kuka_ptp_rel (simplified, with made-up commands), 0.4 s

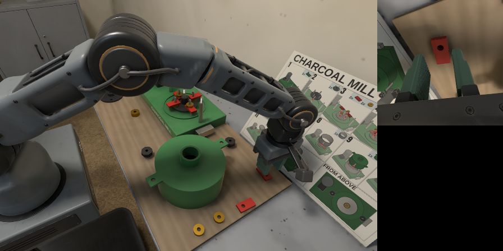R joints 22 56 63 0 60 -105, 609 -223 60, 0 0 -100, -99 13 0, 32. Torso joints 474. Base. Camera 243 -420 521, 37 64 -67, 87 -50 1

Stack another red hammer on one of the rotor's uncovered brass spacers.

PTP_REL {A1 -0.01, A2 0.87, A3 0.38, A4 0.00, A5 -1.25, A6 0.00}
